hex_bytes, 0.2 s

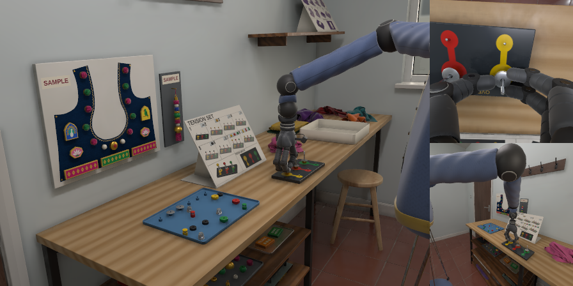R 285 547 1530, 0 100 -1, -60 0 -80, 14, tips 0 -20 159, 15 17 161, -15 17 160. Camera 581, -1 26 96, 100 4 0

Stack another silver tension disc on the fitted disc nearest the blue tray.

7FB7FE818800800800FFF800800800800800800800800800
